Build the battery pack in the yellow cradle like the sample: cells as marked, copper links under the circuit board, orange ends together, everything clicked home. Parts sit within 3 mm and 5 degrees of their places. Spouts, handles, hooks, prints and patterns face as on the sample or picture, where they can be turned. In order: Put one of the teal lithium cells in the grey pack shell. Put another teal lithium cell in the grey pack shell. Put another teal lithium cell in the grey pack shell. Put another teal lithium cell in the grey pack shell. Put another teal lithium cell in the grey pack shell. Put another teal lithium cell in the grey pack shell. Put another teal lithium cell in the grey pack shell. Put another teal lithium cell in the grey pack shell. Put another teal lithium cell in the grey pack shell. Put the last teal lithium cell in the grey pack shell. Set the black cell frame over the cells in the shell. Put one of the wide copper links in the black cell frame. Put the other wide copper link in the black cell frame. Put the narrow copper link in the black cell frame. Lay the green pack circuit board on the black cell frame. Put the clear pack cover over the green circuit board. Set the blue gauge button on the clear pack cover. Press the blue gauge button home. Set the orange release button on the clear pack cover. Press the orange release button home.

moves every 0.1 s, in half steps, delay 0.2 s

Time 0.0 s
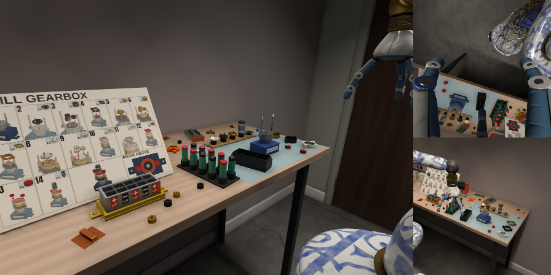C518 R608518388500600500414500448142t500418647i571541647m429541647e584448310

hold
B503499500
B511497500
B521494500
B530491500
B537490500
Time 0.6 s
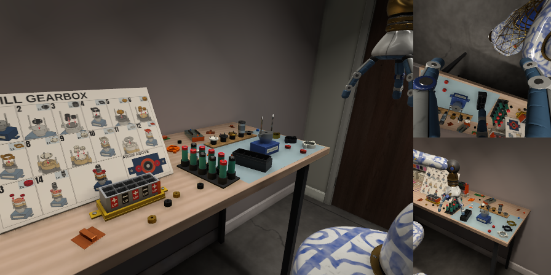C518 R607518391500600500414500448142t500418647i571541647m429541647e583448312

B541489500
B541488500
B538489500
B532491500
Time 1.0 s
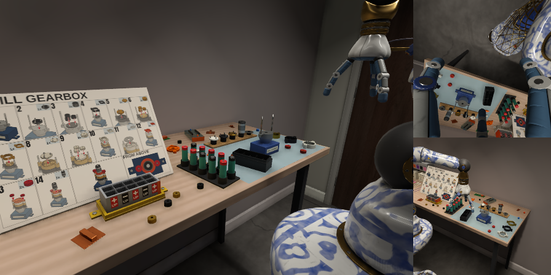C518 R602518407500600500414500448142t500418647i571541647m429541647e579448327

B524493500
B515496500
hold
hold
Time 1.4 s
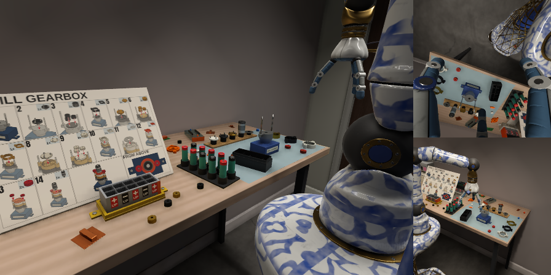C518 R599518421500600500414500448142t500418647i571541647m429541647e575448342

hold
hold
hold
hold
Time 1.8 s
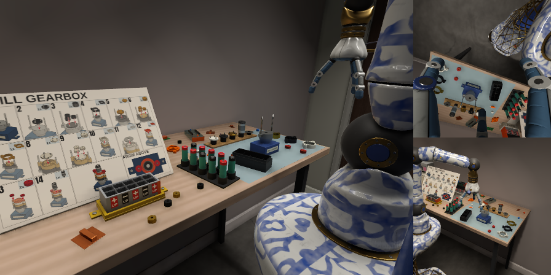C518 R599518421500600500414500448142t500418647i571541647m429541647e575448343

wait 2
R500496500
R500486500e500486500
R500470500e500468500
R500456500e500458500
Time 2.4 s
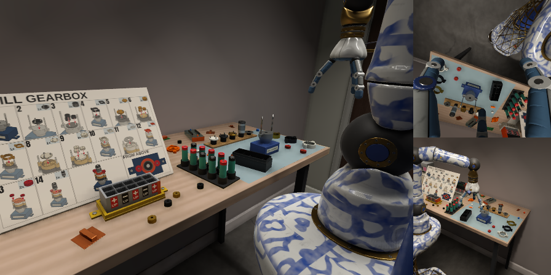C518 R598518421500600500414500448142t500418647i571541647m429541647e575448343

R500450500e500458500
R500452500e500460500
R500460500e500460500
R500474500e498462501
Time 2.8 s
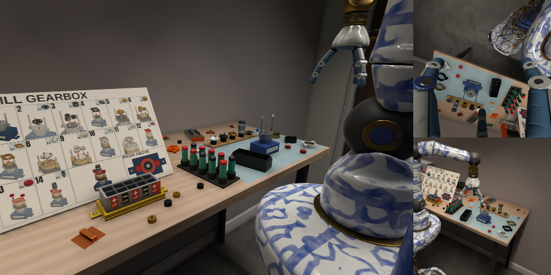C518 R598509421500600500414500448142t500418647i571541647m429541647e575440343

hold
hold
hold
hold
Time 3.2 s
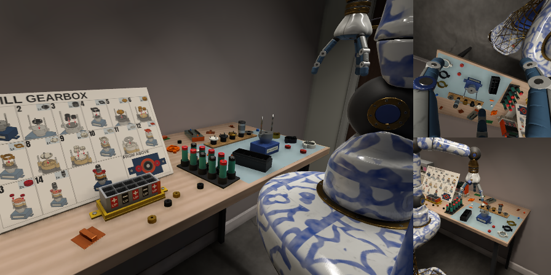C518 R598503421500600500414500448142t500418647i571541647m429541647e575433343

hold
R492502497t500504500i496498500m504498500
R481506490500502500500t500510500i492495500m508495500
R465514482500506500500t500512500i490494500m510494500
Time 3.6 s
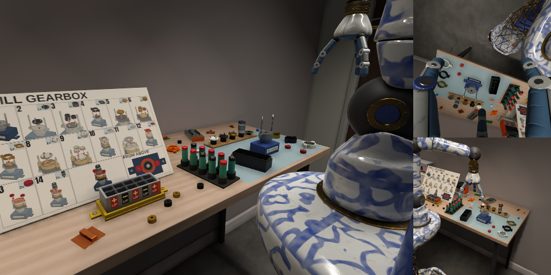C518 R598503421500600500414500448142t500418647i571541647m429541647e575433343

R447522476500510500500t500510500i491495500m509495500
R425532469500516500500t500507500i491495500m509495500
R410538462500522500500t500505500i491495500m509495500
R401544462500526500500t500505500i491495500m509495500
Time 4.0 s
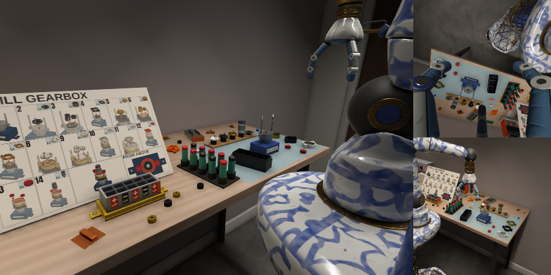C518 R589507416500600500411500453120t500432647i559534647m441534647e581434336

R397548461501528502500t500506500i491495500m509495500
R393548463501532502500t500507500i491495500m509495500
R392550465499534503500t500508500i491495500m509495500
R391552468499534503500t500508500i490494500m510494500
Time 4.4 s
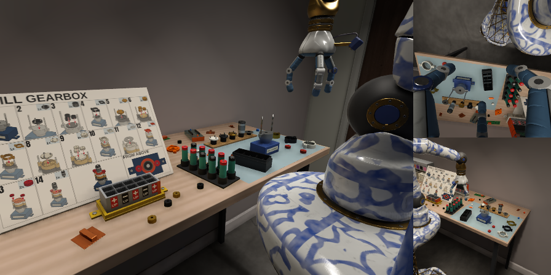C518 R567517408501600501404501472099t500439647i548528647m452528647e585434331

R392552472500534504500t500508500i490494500m510494500
R392552472500534504500t500508500i490494500m510494500
R391554474499534503500t500508500i489494500m511494500
R390556477499532503500t500511500i489494500m511494500
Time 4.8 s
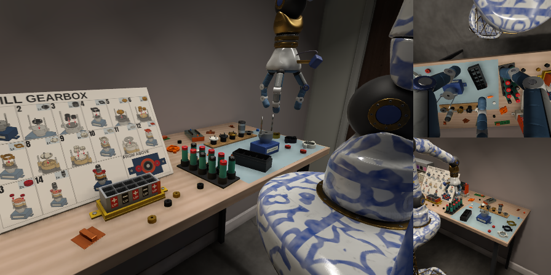C518 R543529402501600500400501498075t500449647i537521647m463521647e579433334

R394558477499530503500t500512499i489493499m511493499
R404562480500526504500t500513499i495497499m505497499
R414564484500520504500t500513500i495497500m505497500
R438560490501516502500t500512500
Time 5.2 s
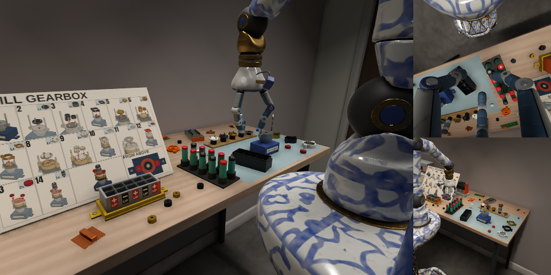C518 R521541396501600500402501521047t500462647i524514647m476514647e565433342

R459554495501510502500t500503499i493496498m507496498
R480540497499506503500t500515494i478487489m522487489
R494526500t500502500i497498499m503498499
Rt500512496i488493494m512493494
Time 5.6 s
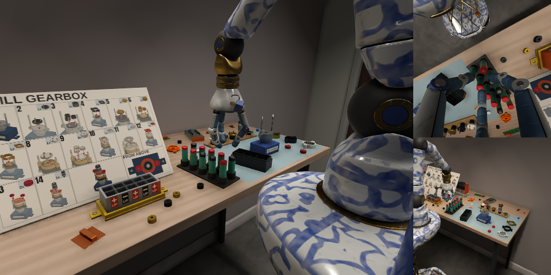C518 R509554394501600500405501531030t500474646i519511646m481511646e551436350

R500502500501500502500t500495503i512507505m488507505
R501500502i510506504m490506504
hold
R500500500
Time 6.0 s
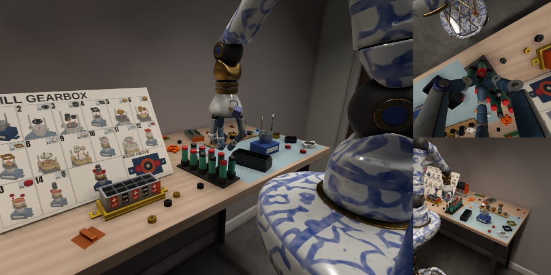C518 R508556394500600500405500532016t500480645i513507643m487507643e549436351

R499506498
R499514496
R501526497
R501536497e471510509
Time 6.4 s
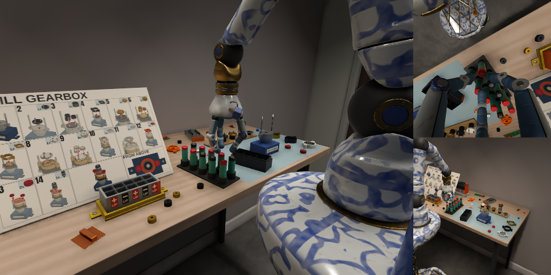C518 R508557394500600500405500532031t500476647i520512646m480512646e548437351

R499536498
R497532499
R500522500
R501512502
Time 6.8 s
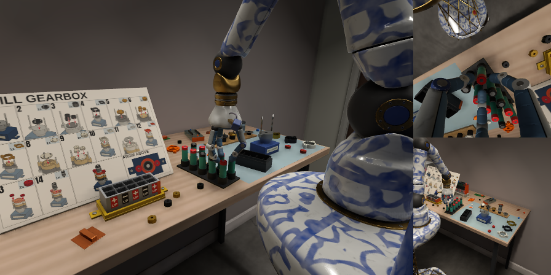C518 R508564394500600500405500532031t500476647i520512646m480512646e543438354

hold
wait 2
Rt500505500i496497500m505498500
Rt500511500i491495500m509495500
Rt500503499i496498499m503498499
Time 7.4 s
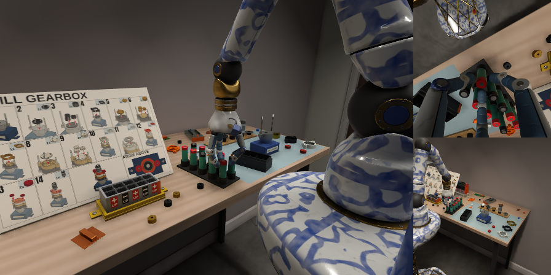C518 R508567394500600500405500532031t500476647i520512646m480512646e541440355

Rt500508497i489494495m510494495
Rt500503499i497498499m503498499
Rt500509497i490494496m510494496
Rt500514494i483490491m517490491
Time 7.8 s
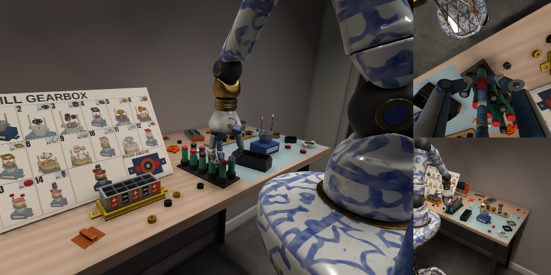C518 R508567394500600500405500532018t500482646i515508646m485508646e541440355

Rt500512495i486492492m514492492
Rm513493493
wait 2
R500488500
R502476499
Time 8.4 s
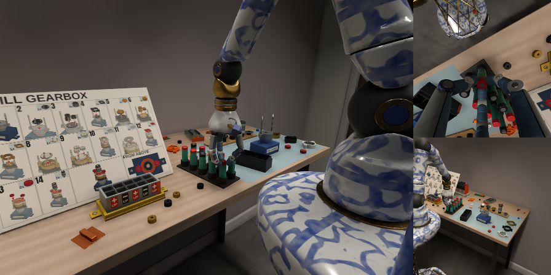C518 R508567394500600500405500532015t500484646i514508646m487508646e541440355

R502458499
R500444500
R500430500t500513494i485491491m515491492
R497424499t500514493i483490490m517490490
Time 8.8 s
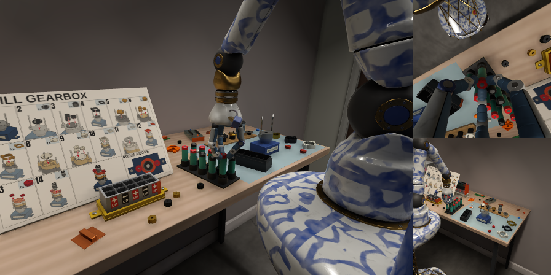C518 R508560394500600500405500532015t500484646i514508646m487508646e545438353

R484428491t500516492i481488488m519489488
R463442482
R432458469500502500500
R406468458
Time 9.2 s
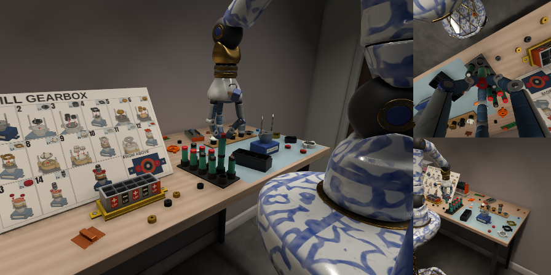C518 R506545393499600500405499532015t500485646i513508646m487508646e554435347

R390480451
R385490449
R381498448
R380504451500502500500
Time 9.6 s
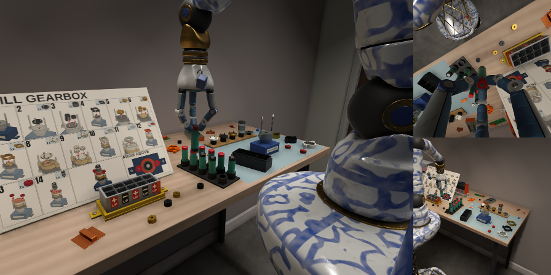C518 R485539384500600500405500533015t500485646i514508646m487508646e548436346

R378512452e412538494
R380518451e412544490
R387526454500500504500
R400534460
